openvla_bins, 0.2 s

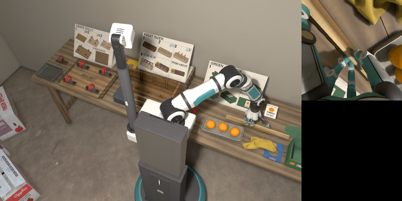R 705 161 1876, 9 68 73, -89 -28 36, 84, tips 0 -118 127, 10 -2 147, 10 12 149, -10 12 149, -9 -2 147. Base. Camera 1653, -7 -62 -78

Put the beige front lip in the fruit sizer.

128 128 128 128 128 128 109 128 128 128 127 128 127 126 126 126 131 126 126 129 128 127 128 128 128
